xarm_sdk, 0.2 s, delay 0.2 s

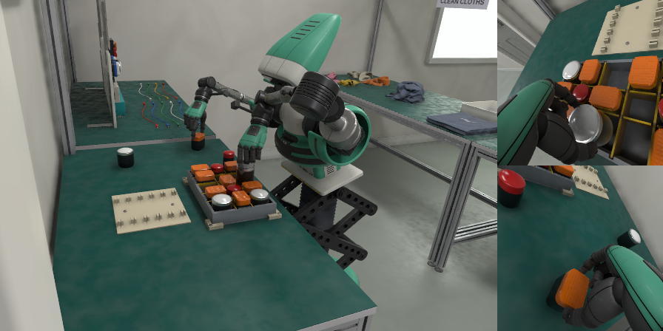R 348 -373 65, 0 -1 -100, 74 67 0, 38, tips 15 11 125, 15 83 126, 7 44 74, -10 40 66, -21 39 60. L 347 73 103, 0 -1 -100, -77 -64 1, 36, tips 15 -11 124, 15 -80 125, 6 -45 63, -10 -43 55, -22 -42 51. Camera 864 1050 590, -43 -81 -40, -89 45 5
right.set_servo_cartesian([348.1, -372.6, 65.1, -179.8, 0.5, 131.9])
right.set_gripper_position(333)
right.move_thumb(15.0, 11.0, 124.6)
right.move_index(14.7, 83.3, 125.9)
right.move_middle(6.6, 43.8, 73.8)
right.move_ring(-10.1, 40.3, 66.1)
right.move_little(-21.3, 39.0, 59.9)
left.set_servo_cartesian([347.3, 72.5, 102.8, 179.3, -0.5, -50.1])
left.set_gripper_position(319)
left.move_thumb(15.2, -11.2, 124.3)
left.move_index(14.6, -79.7, 125.3)
left.move_middle(6.3, -44.7, 62.8)
left.move_ring(-10.1, -43.4, 55.5)
left.move_little(-22.0, -42.3, 50.8)

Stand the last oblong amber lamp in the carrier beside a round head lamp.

right.set_servo_cartesian([347.8, -372.1, 62.3, -179.8, 0.6, 131.9])
right.set_gripper_position(191)
right.move_thumb(15.8, 19.0, 123.7)
right.move_index(15.9, 76.0, 124.9)
right.move_middle(6.6, 43.8, 71.3)
right.move_ring(-10.1, 40.3, 63.6)
right.move_little(-20.9, 39.0, 57.4)
left.set_servo_cartesian([346.9, 72.5, 65.0, 179.3, -0.6, -50.0])
left.set_gripper_position(189)
left.move_thumb(15.2, -17.2, 123.8)
left.move_index(15.1, -73.2, 124.8)
left.move_middle(6.3, -44.5, 63.2)
left.move_ring(-10.4, -42.8, 55.6)
left.move_little(-21.6, -42.3, 50.8)
